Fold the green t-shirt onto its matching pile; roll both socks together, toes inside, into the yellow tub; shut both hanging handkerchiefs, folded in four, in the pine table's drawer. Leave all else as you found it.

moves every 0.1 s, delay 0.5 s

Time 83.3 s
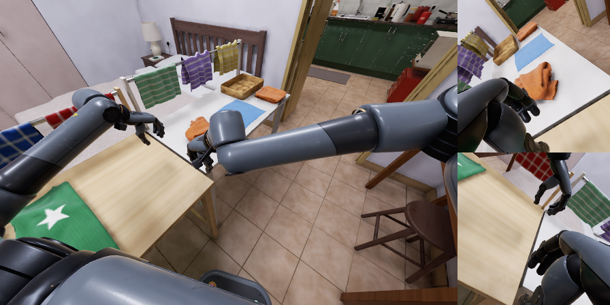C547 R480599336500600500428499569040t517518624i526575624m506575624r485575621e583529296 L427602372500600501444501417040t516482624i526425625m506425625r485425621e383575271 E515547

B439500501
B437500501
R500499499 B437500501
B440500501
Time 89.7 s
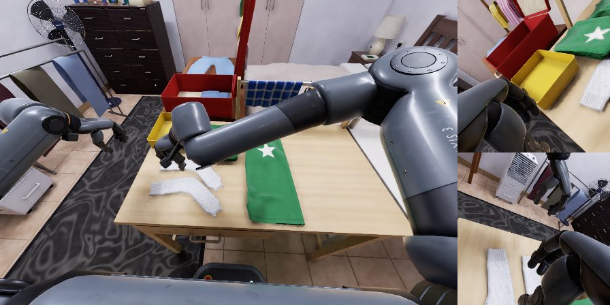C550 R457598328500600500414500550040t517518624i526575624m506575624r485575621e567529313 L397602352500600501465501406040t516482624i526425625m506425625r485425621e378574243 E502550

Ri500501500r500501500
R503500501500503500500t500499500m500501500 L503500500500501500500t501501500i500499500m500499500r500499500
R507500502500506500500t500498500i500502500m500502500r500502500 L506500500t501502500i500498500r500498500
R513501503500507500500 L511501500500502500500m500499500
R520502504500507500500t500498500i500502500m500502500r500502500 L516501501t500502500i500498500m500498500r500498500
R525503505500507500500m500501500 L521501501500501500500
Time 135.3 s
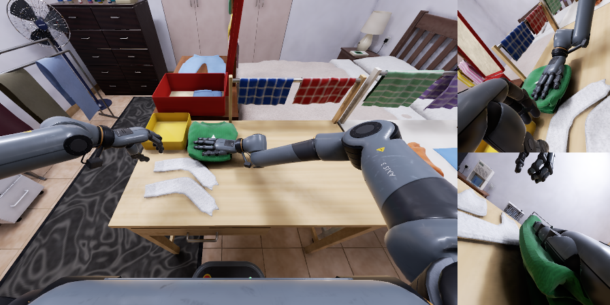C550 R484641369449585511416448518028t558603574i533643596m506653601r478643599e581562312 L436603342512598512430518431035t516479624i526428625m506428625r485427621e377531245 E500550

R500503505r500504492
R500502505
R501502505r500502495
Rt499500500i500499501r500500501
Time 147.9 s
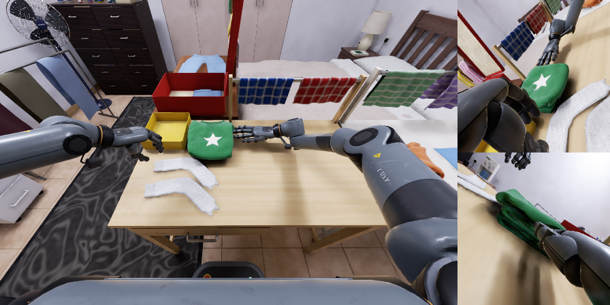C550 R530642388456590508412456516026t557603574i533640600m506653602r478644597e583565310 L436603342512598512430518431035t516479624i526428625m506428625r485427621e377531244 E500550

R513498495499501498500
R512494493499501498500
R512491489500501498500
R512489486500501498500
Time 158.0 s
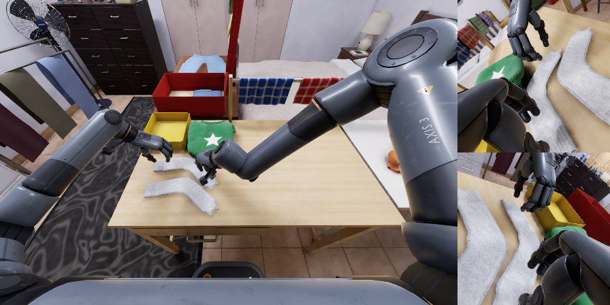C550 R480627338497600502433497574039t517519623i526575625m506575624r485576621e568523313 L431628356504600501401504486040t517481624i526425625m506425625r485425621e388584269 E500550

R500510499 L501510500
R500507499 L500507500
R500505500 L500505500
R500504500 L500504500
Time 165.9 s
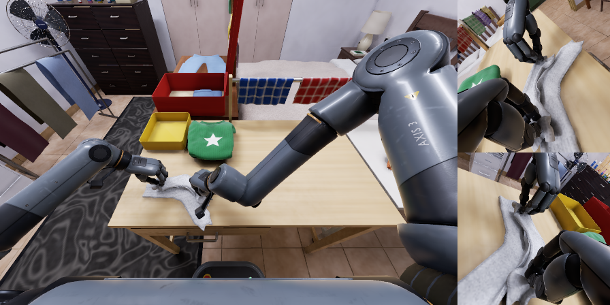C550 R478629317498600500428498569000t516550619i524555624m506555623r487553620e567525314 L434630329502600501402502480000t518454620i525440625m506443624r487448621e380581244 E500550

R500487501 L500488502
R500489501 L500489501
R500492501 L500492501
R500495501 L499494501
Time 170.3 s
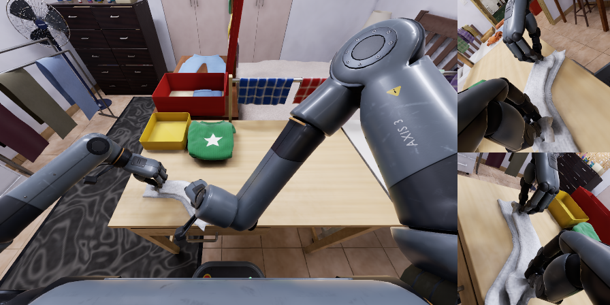C550 R476628306499600501443499582000t516550619i524555624m506555623r487553620e555523314 L435629326502600500400502499000t518454620i525440625m506443624r487448621e380580246 E500550

R500502500
L500501500
hold
hold
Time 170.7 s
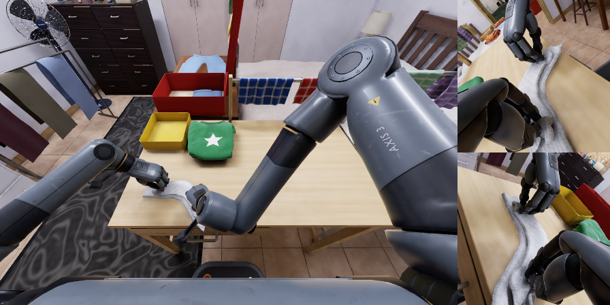C550 R476633305499600501443499582000t516550619i524555624m506555623r487553620e553528316 L435635326502600500400502499000t518454620i525440625m506443624r487448621e381582246 E500550

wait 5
Rt504513494i499487495m500495498r500501501 Lt502483492i499517493m500508496r500499500
Rt502498501i500496499m500500501r500504501 Lt500498499i499508497m500502498r500495500
R501500499t501485505i500504501m500505502r499508500 L498500500t499511503i500500499m500497500r499491500
R501500497501500500500t501485505i500503501m500505502r500505500 L497500500500500499500t499512503i500501500r499494500
R502501497t500484503i501507501m500508501r499507500 L497500500t499517503i500495500m500493501r499493500
R502501497500500501500t500495500i500502500m500501500r500501500 L497500500t500507501i500497500m500497500r500498500
R502500497500500501500t500494500i501506500m500505500r500505500 L496500500t500507500i501494500m500494500r499494500
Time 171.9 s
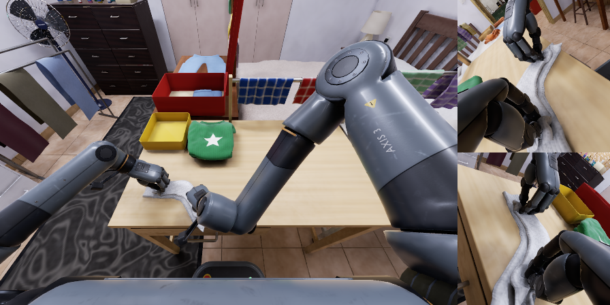C550 R476634305499600501443499582000t516549619i524556624m506554623r487554621e553529316 L435636326502600500400502499000t518454620i525440625m506443624r487447621e381583246 E500550

R502500497t500499500i500501500m500501500r500501500 L496500500t500501500i500498500m500499500r500498500
R502500497501500500500t500494500i501506500m500506500r499506500 L497500500500500499500t500506500i501494500m500494500r499493500
R502500497t500499500i500501500m500501500r500501500 L497500500t500502500i500498500m500498500r500498500
R502500497t500494500i501506500m500506500r499506500 L496500500t500506500i501493500m500493500r499493500
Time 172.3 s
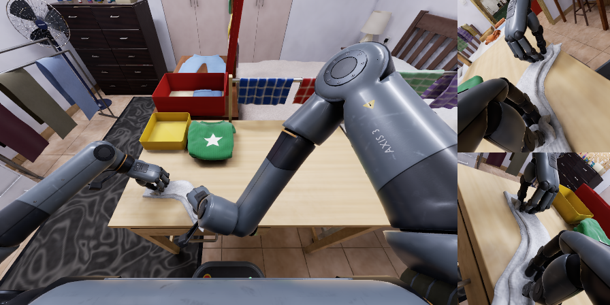C550 R476634304499600502443498582011t517533624i525561625m506561625r486562621e553530316 L434635326503600500400503499014t517469624i525439624m506438625r486438620e381583245 E500550

R502500497t500498500i500501500m500501500r500501500 L496500500t500502500i500498500m500498500r500498500
R502500497t500493500i501506500m500506500r499506500 L497500500t500507500i501494500m500494500r499493500
R502500498501500501500t500499500i500501500m500501500r500501500 L497500499500500499500t500502500i500499500m500499500r500499500
R502500498t500494500i501506500m500506500r499506500 L497500499t500507500i501494500m500494500r499494500
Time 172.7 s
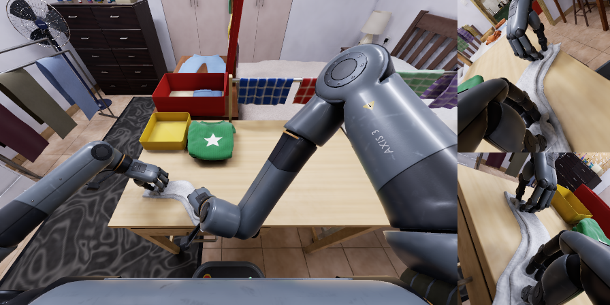C550 R477634303498600503443497582019t517529624i525565625m506565625r486566621e554530316 L432636326504600500400504499023t517473624i525433624m506433624r486433621e381582245 E500550

R501500497t500499500i500501500m500501500r500501500 L497500500t500502500i500498500m500498500r500499500
R501500497t500494500i501506500m500506500r499506500 L496500500t500507500i501493500m500493500r499494500
R502500497t500499500i500501500m500501500r500501500 L496500500t500502500i500499500m500499500r500499500
R502500497t500494500i501506500m500506500r499506500 L496500500500500499500t500507500i501494500m500494500r499494500
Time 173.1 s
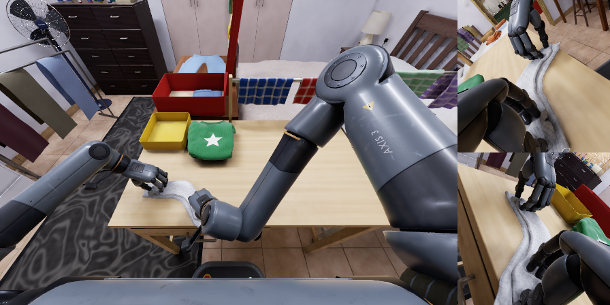C550 R478634302498600503443496582029t517524624i526570625m506570625r485570621e554530316 L431635326504600500400504499033t517478623i526428624m506428624r485427621e381582245 E500550

R502500497501500500500t500491500i501508500m500509500r499508500 L497500500t500508500i501495500m500495500r499494500
Lt500509500m500495500
Lt501507500
R500500500 L500501500
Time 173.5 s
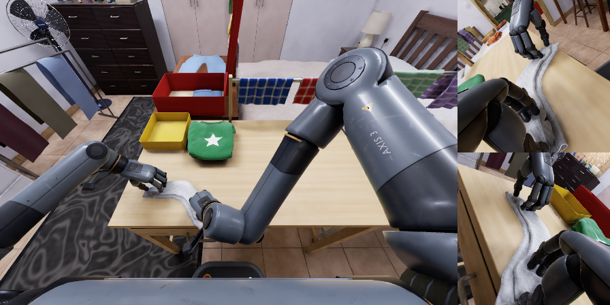C550 R479634301497600503443495582037t517520624i526574625m506574625r485575621e554531316 L429635326505600500400505499043t517483623i526423624m506423625r485423621e381582244 E500550

R500499500 L500500500
R500495500e500493499 L500496500t500501500
R501490501e503490498 L500490500t499500500
R501486502e507486498 L500485499t500498500
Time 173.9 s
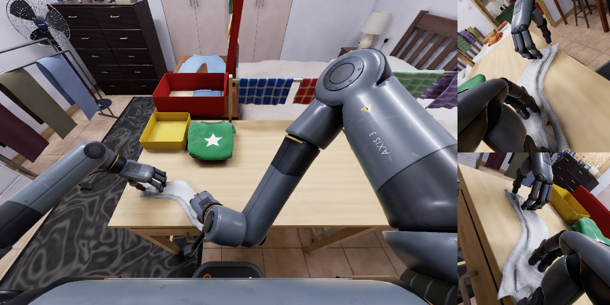C550 R479634300497600504443495582054t516512624i527582625m506583625r484582621e554532316 L428635326506600500400506499056t517490624i527418624m506418625r484417621e381582244 E500550

R502482502e507484496 L500482500t500497500
R502481502e507482495 L500481500t500497500
R502481502e507483494 L500481500
R501484501e509486496 L499484500
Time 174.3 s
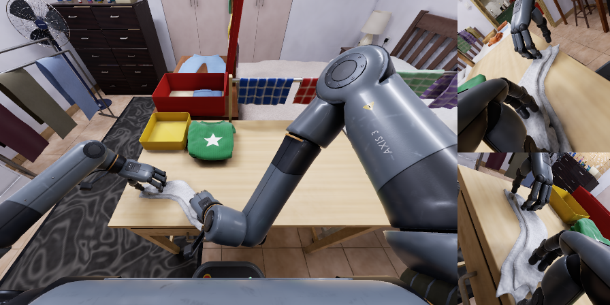C550 R479633300497600504443495582055t516511624i527582625m506583625r484583621e554530316 L428634326506600500400506499059t517493624i527418624m506417625r484417621e381582244 E500550

R501487501e506489496 L499487500
R501493501e502493497 L500493500
R500497500
hold
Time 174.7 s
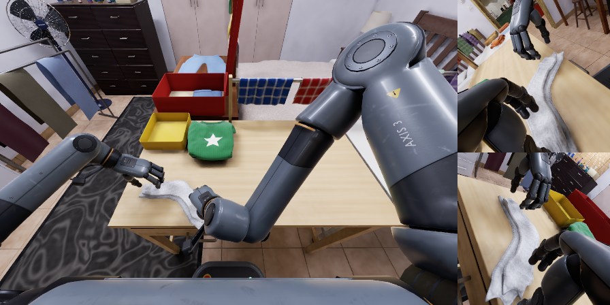C550 R480625301497600504443495582055t516511624i527582625m506583625r484583621e557524315 L428626326506600500400506499056t517490624i527418624m506417625r484417621e379579244 E500550

hold
R500503498502499502500t500499500i500502500m500501500r500501500
R499506496503498503500t500498500r500502500
R498510493504498503500i500502500m500502500
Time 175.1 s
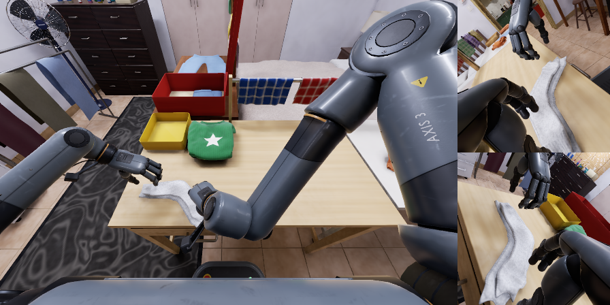C550 R481621301497600504443495582055t516511624i527582625m506583625r484583621e560519313 L428622326506600500400506499056t517490624i527418624m506417625r484417621e379577244 E500550

R497513491504498503500t500497500i500502500r500502500
R497515490504498503500r500502500
R497516490505498504500t501498500i500502500m500502500r500502500
R497516491505498504500r500502500e486519505
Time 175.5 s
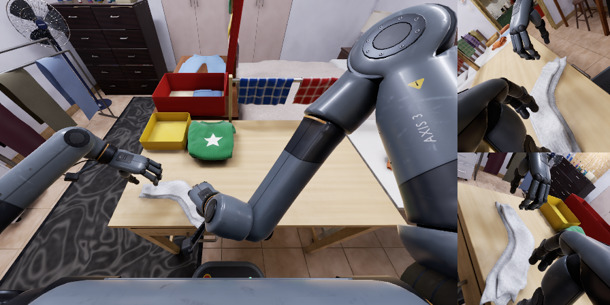C550 R481621300495600506442492581056t516511624i527583625m506584625r484583621e560520313 L428622326506600500400506499056t517490624i527418624m506417625r484417621e379577244 E500550

R498514494504498503500t500499500
R500513497
R500512499501499501500
R500511500
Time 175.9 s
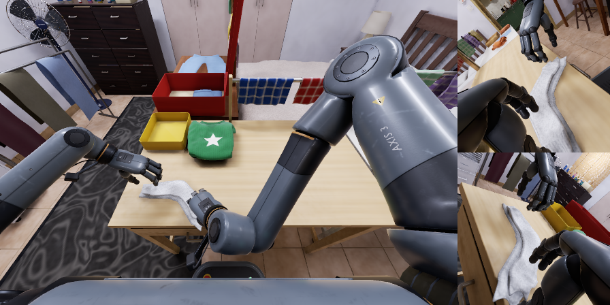C550 R479627297490599512440484579061t516508624i527585625m506585625r484586621e556528316 L428622326506600500400506499056t517490624i527418624m506417625r484417621e379577244 E500550

R500509500
R500507500
R500505500
hold
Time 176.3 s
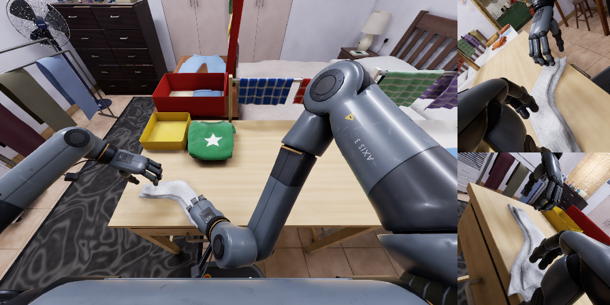C550 R478633295486598517439478577063t517507624i527586625m506587625r484587621e551536317 L428622326506600500400506499056t517490624i527418624m506417625r484417621e379577244 E500550

R501501499
R502501497501500501500
R503501496502500502500
R502501496e512516502
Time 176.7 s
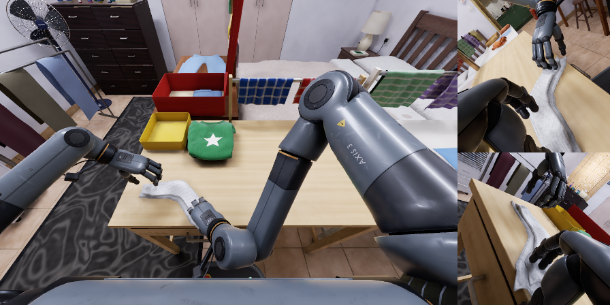C550 R478637295486597517439478576063t517507624i527586625m506587625r484587621e550540317 L428622326506600500400506499056t517490624i527418624m506417625r484417621e379577244 E500550

Re528529502 Le501502500
Re536536499
R501500500e536538495
R500501499e534540491
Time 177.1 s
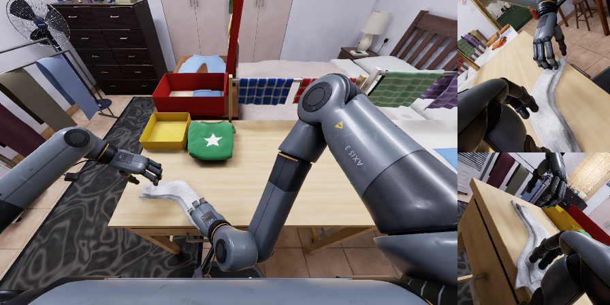C550 R479638294485597518439476576063t517507624i527587625m506587625r484587621e550541317 L428622326506600500400506499056t517490624i527418624m506417625r484417621e379577244 E500550

R500501499499500500500e533539487
R500501499e530537484
R500501499500500500500e527538481
Re525537478
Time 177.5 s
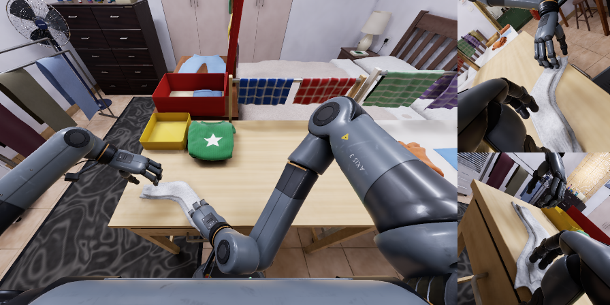C550 R479638294484597519440475576063t517507624i527587625m506587625r484587621e560552317 L428622326506600500400506499056t517490624i527418624m506417625r484417621e379578244 E500550

R500500499e523536475
R499500499e521535473
R499501499e518534471
Re516533467
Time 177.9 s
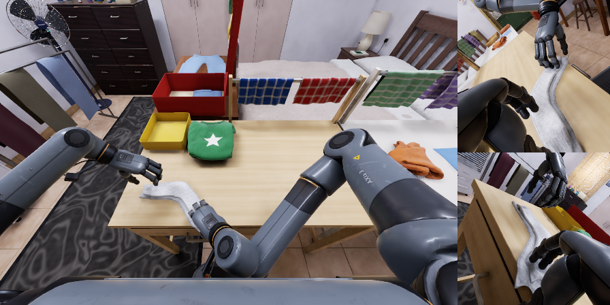C550 R479638294484597519440476576064t517507624i527587625m506587625r484587621e574568312 L428622326506600500400506499056t517490624i527418624m506417625r484417621e379578244 E500550

R499500499e514532465
Rm500499500e511530463
R499501499m500499499e509529462
R499500499499499500500e506527460
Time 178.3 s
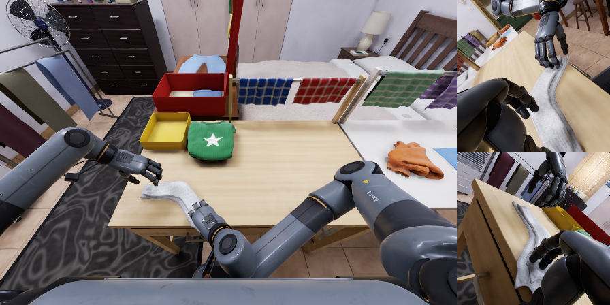C550 R479638294485597519440476576064t517507624i527587625m506587625r484587621e584584302 L428622326506600500400506499056t517490624i527418624m506417625r484417621e379578244 E500550

R499500499e504525458
R499500499500500501500i500500499e501523457
R501501498e501515466
R503501496502500501500e504505482
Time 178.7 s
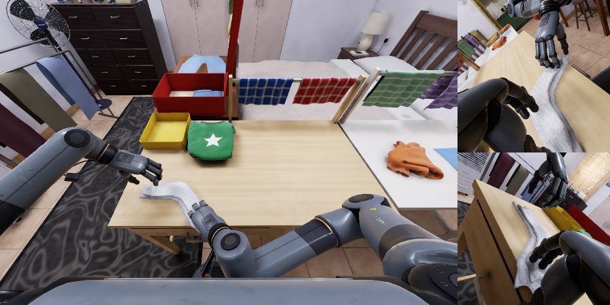C550 R479638294485597519440475576064t517507624i527587625m506587625r484587621e590598286 L428622326506600500400506499056t517490624i527418624m506417625r484417621e379578244 E500550

R504501495503500502500m500500501
R504501494502500502500i500500501
R503501496501500502500e504502486
Re500508474
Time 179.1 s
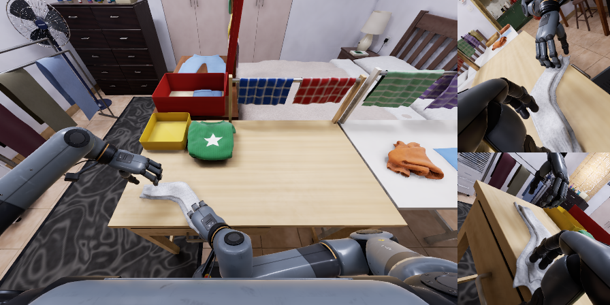C550 R479638294484597519440476576063t517507624i527587624m506587624r484587621e591609268 L428622326506600500400506499056t517490624i527418624m506417625r484417621e379578244 E500550

R499500499e496511467
Re493510465
Re492509464
Re490508464
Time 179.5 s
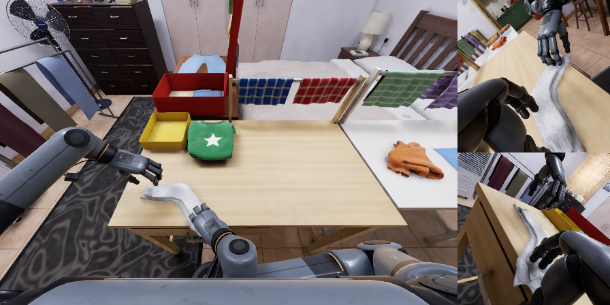C550 R481638292482596522440472575064t517507624i527588625m506588625r484587621e593610262 L428622326506600500400506499056t517490624i527418624m506417625r484417621e379578244 E500550

R501500499t500499500m500501500e492505468
R502500497502500501500e499500479
R503501496502500502500e505497487
R504502495502500502500e506496487
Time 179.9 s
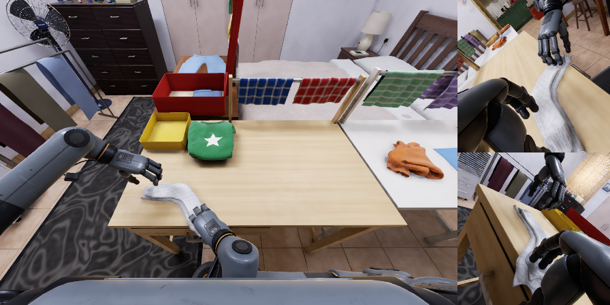C550 R481638291482596522440471575064t517507624i527587625m506587625r484587621e592614249 L428622326506600500400506499056t517490624i527418624m506417625r484417621e379578244 E500550

R504501496502500502500m500499500e504496487
hold
hold
hold
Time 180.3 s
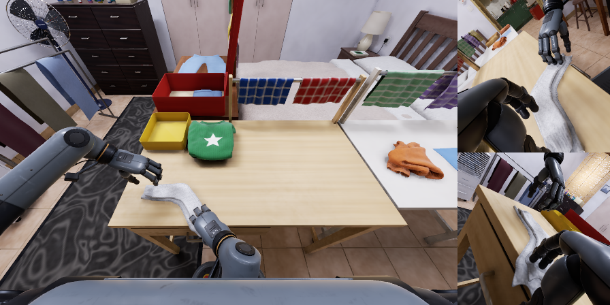C550 R482638291481595523441470575065t517506624i527587625m506588625r484587621e590616237 L428622326506600500400506499056t517490624i527418624m506417625r484417621e379578244 E500550

hold
R500501500503501503500t500502500r500496500
R500502500507501505500t501510500i500495500m500497500r500495500
R501503499509500506500t500504500i500496500m500496500r500497500
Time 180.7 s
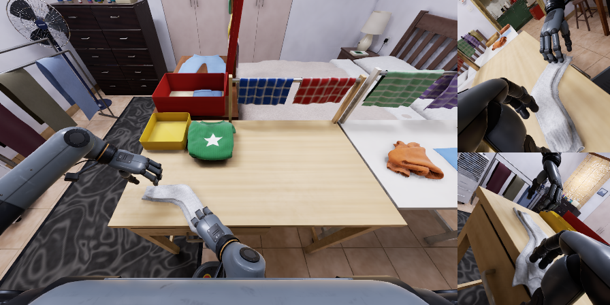C550 R483639290479594525441467574065t517506624i527587625m506588625r484587621e591615232 L428622326506600500400506499056t517490624i527418624m506417625r484417621e379578244 E500550

R500503500508500507500t500508500i500495500r500496500
R499503501506500506500t499500500i500499500r500498500
R499501501505500504500t500503500i500495500m500495500r500496500
R499500502504500503500m500495500
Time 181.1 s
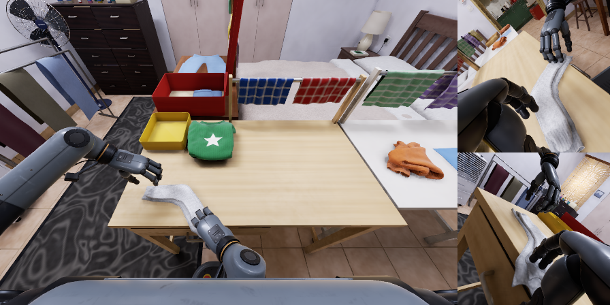C550 R483639290477593528443463573064t517507624i527587625m506588625r484585621e592614231 L428622326506600500400506499056t517490624i527418624m506417625r484417621e379578244 E500550

R498501502504500503500t500503500i500495500m500495500r500495500
R498500503505500504500i500498500m500499500r500495500
R499500503505500504500t501511498i500494499m500496499r500495500
R499501502505501505500t500501500i500497500m500497500r500498500
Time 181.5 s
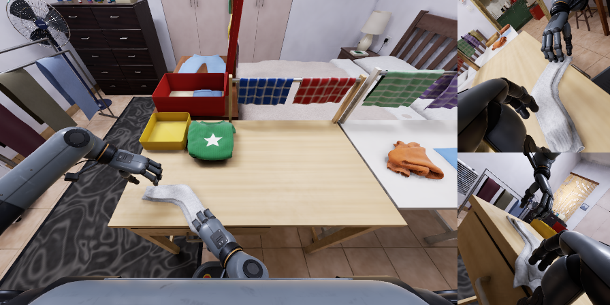C550 R482640290469587538446451568053t517514624i527582625m506584625r484581621e595612226 L428622326506600500400506499056t517490624i527418624m506417625r484417621e379578244 E500550

R499501502506501505500t500503500i500495500m500495500r500496500
R498500502506500505500t500501500m500495500
R498500502505499505500t500503500m500499500r500495500
R499499502501499501500t501514497i499492498m500496499r500496500e498500496
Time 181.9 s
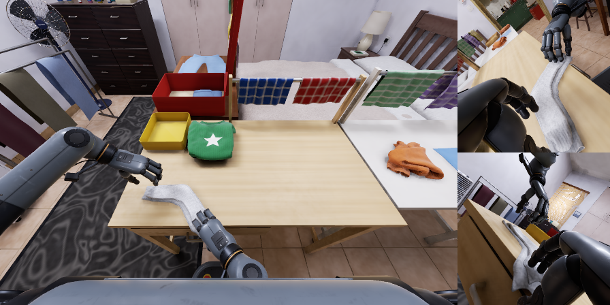C550 R481639291465582544449443565045t517517624i526577625m506579625r485576621e595611225 L428622326506600500400506499056t517490624i527418624m506417625r484417621e379578244 E500550

R499497502495500496500t500503500i500496500m500495500r500497500e491502485
R498495501492500494500t500501500
R498496500492500493500t499499502i500498501m500496501r500497500
R499496502491500492500t500502500i500498500m500499500r500495500
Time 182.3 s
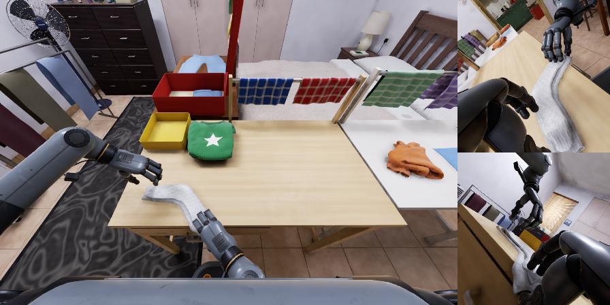C550 R480639292459576551453435560034t517521623i526572625m506573625r485571621e595611225 L428622326506600500400506499056t517490624i527418624m506417625r484417621e379578244 E500550

R499496502489500491500t501513497i499492498m500496499r500495500
R498496501489500491500t500502500i500498500m500497500r500499500
R498497500490499491500t500506498i500496499m500497499r500497500
R499498500494499494500t499495502i500502501m500499500r500501500e499504526
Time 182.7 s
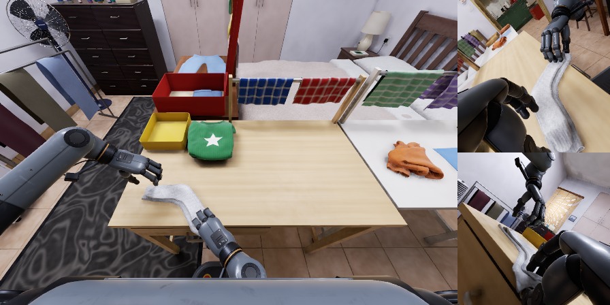C550 R480638293463581545450441564025t517527623i525567625m506568625r486568621e593612222 L428622326506600500400506499056t517490624i527418624m506417625r484417621e379578244 E500550

Re509499535
Re512496537
R501500500t500499500e511495536
R501500500e509493536
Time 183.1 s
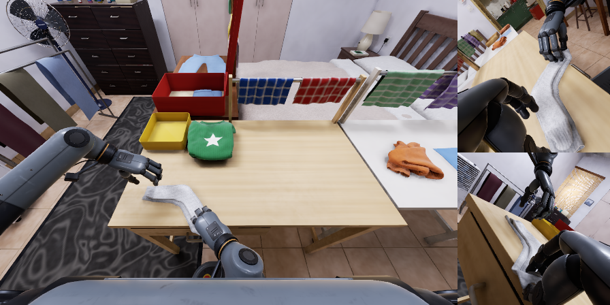C550 R480637293474591532444458572014t517533622i525562624m506565625r486563621e589615226 L428622326506600500400506499056t517490624i527418624m506417625r484417621e379578244 E500550

R500500501499500499500t500501500i500499500m500499500r500499500e507492536
R500499502495501496500e498496529
R499498502491500493500
R498498500492499494500m500499500e490502517
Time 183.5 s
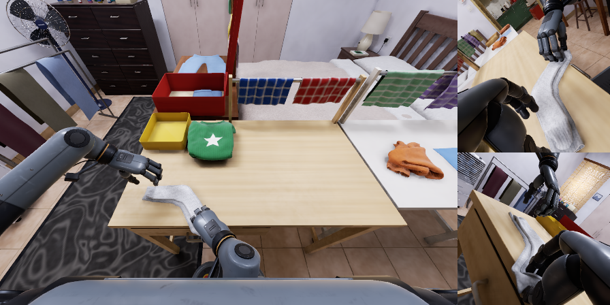C550 R480637293477593529442463573018t517529624i525564625m506564624r486564621e591615239 L428622326506600500400506499056t517490624i527418624m506417625r484417621e379578244 E500550

Re498494526
R501500500e503487534
Re503483537
Re500482536
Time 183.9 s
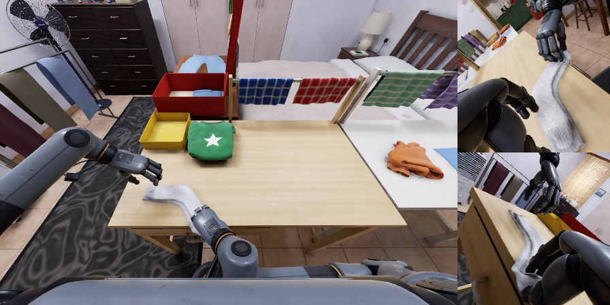C550 R480637293480595524441469575017t517530624i525563625m506564624r486563621e593613254 L428622326506600500400506499056t517490624i527418624m506417625r484417621e379578244 E500550

R500500501500500499500e498480535
Re497479535
R501500501499500499500t500501500m500499500e495480532
R500499502494501495500e491486525
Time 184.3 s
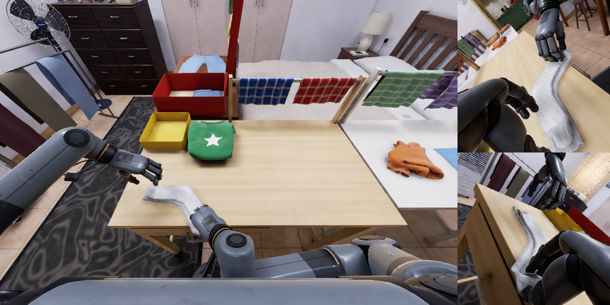C550 R480636293483597519440475576016t517530624i525563625m506563624r486563621e592610265 L428622326506600500400506499056t517490624i527418624m506417625r484417621e379578244 E500550

R499498502490500492500
R498498501492499494500e490491516
Re494487518
R500500500e495485517
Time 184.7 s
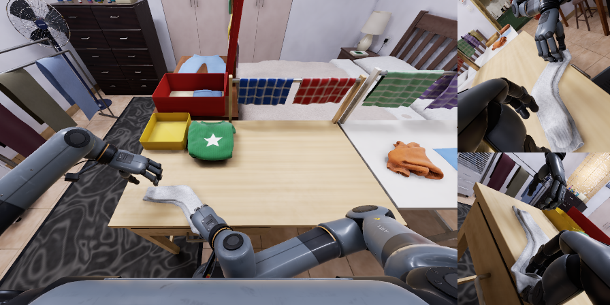C550 R480636293484597519440475576016t517530624i525563625m506563624r486563621e591602281 L428622326506600500400506499056t517490624i527418624m506417625r484417621e379578244 E500550

R500500501497501497500i500499500m500499501r500499500e494488514
R499499502491501492500e489496509
R498498503488500490500t500503500m500499500r500495500
R497498503489499491500t501509498i500496499m500498499r501494500
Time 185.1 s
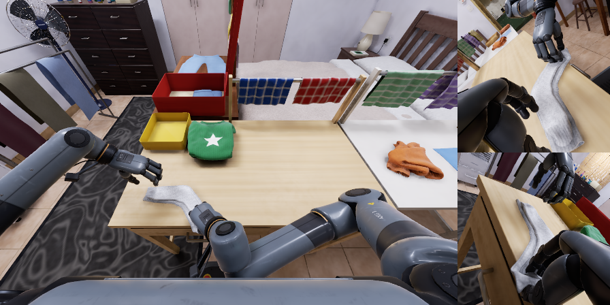C550 R480636294492599509438487578015t517531624i525563625m506563624r486563621e588597290 L428622326506600500400506499056t517490624i527418624m506417625r484417621e379578244 E500550

R497499504490500492500t500502500i500498500r500497500
R497499504490500492500t501508498i500495499m500496499r500496499
R497498504492500493500t500499500i500500501m500498500
R497499503496500496500t500502500i500497500m500496500r500494500
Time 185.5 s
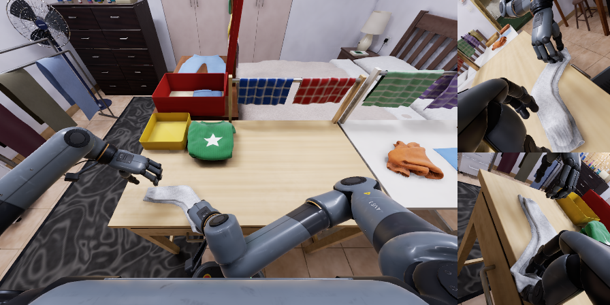C550 R479635294497600503438496579014t517531624i525562625m506562625r486562621e584592296 L428622326506600500400506499056t517490624i527418624m506417625r484417621e379578244 E500550

Rt499501501i500496500m500496500
Ri500495500m500496500r500495500
Rt500504500i500496500m500495500r500495500
Rt500505500i499495500m500495500
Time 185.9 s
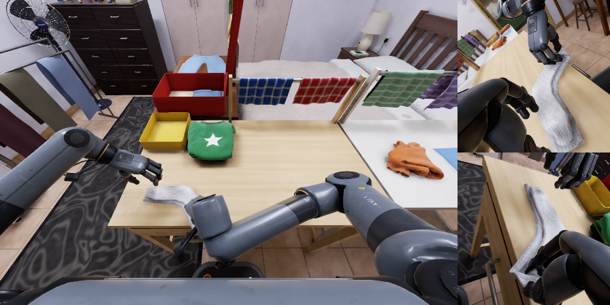C550 R478635295511598485439519577004t517538623i524558624m506559624r487556621e578591299 L428622326506600500400506499056t517490624i527418624m506417625r484417621e379578244 E500550

Rt500506500i499494500m500494500
Rt500502499i499493498m500493499
Rt501514496i499491497m500495498
Rt503529489i499485494m500491495
